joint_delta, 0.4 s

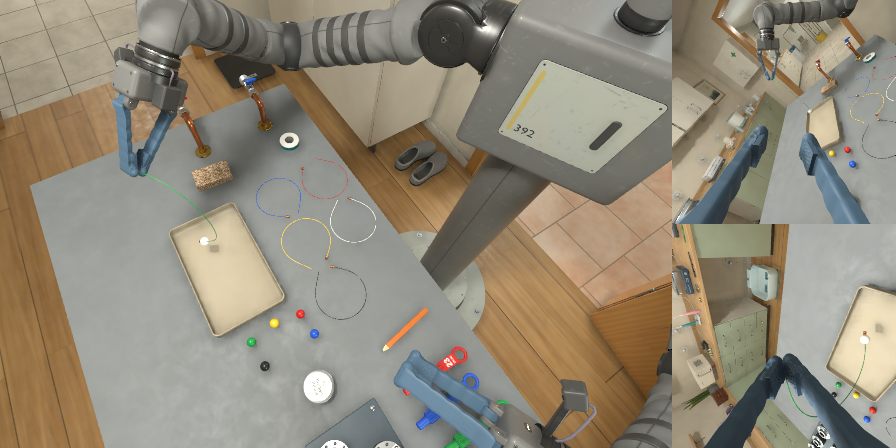R joints 7 63 31 107 -145 104 63, 521 -587 307, 72 1 -69, -69 7 -72, 0. L joints 50 22 -36 86 -88 79 -138, 565 -44 302, -9 -99 -14, -52 16 -84, 40. Camera 664 -120 815, -40 -22 -89, -52 86 3

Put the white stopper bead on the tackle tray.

R454466511511495458504500
